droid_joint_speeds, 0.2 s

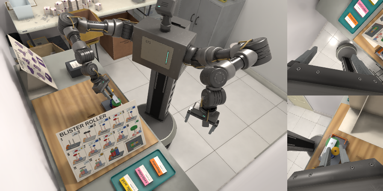R joints 111 38 -117 116 -37 22 -107, 464 -118 171, -11 56 -82, 98 19 0, 26. L joints -29 140 31 103 -69 39 137, 479 415 315, 0 0 -100, 0 -100 0, 110. Torso joints 734. Base. Camera 1083 397 1090, -60 -28 -75, -50 86 8

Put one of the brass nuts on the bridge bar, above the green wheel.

[-0.02, -0.27, -0.01, -0.02, 0.07, 0.09, -0.16, 0.99, 0.00, 0.01, 0.01, 0.01, 0.00, 0.00, 0.01, 0.00, 0.000, 0.000, 0.000, 0.00]
